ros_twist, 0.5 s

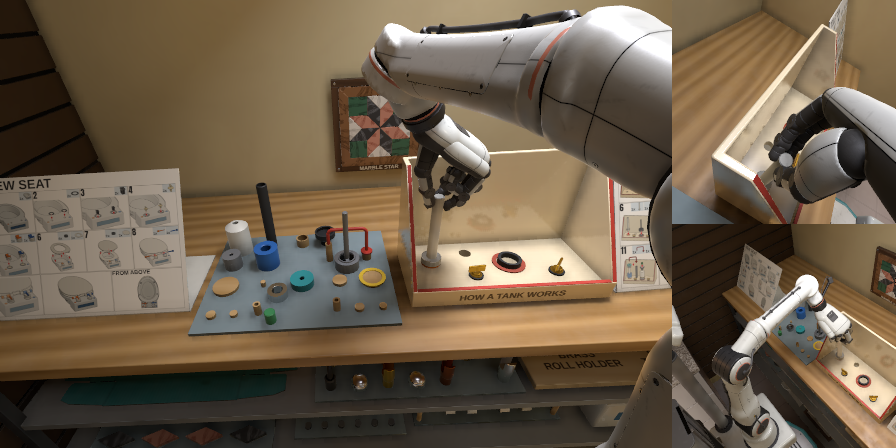R 573 22 199, 20 12 -97, 10 -99 -10, 8, tips 15 55 175, 34 77 176, 10 91 179, -15 61 80, -31 59 72. Base. Camera -14 214 531, 84 1 -54, -2 -100 -5

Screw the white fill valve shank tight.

twist: {linear: {x: 0.007, y: 0.007, z: 0.001}, angular: {x: -0.01, y: -0.01, z: 0.04}}
gripper: {position: 0.000}
thumb: {thumb_x: -0.018, thumb_y: -0.001, thumb_z: 0.000}
index: {index_x: -0.001, index_y: -0.002, index_z: -0.002}
middle: {middle_x: 0.000, middle_y: 0.009, middle_z: 0.006}
ring: {ring_x: 0.000, ring_y: 0.000, ring_z: 0.000}
little: {little_x: 0.000, little_y: 0.000, little_z: 0.000}
cmd_vel: {linear: {x: 0.000, y: 0.000}, angular: {z: -0.002}}
